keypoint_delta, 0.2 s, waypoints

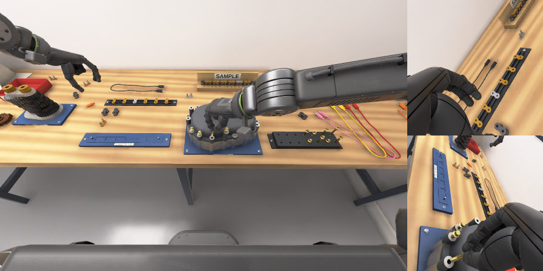R 30 335 283, -9 99 8, -80 -12 58, 0, tips 12 33 104, 19 41 104, 6 47 106, -8 36 47, -19 35 43. L -360 278 416, 1 100 0, -39 0 -92, 46, tips 13 -10 104, 20 -69 105, 5 -68 105, -8 -34 55, -18 -33 50. Base. Head 0 53. Camera 1349, 0 80 60, 100 0 0

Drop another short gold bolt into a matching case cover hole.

R499506497502500502502500502t498508497i500498499m499492496r500500500l500500500 L500500500498500496502500504t500500500i500500500m500500500r500500500l500500499 B500501500
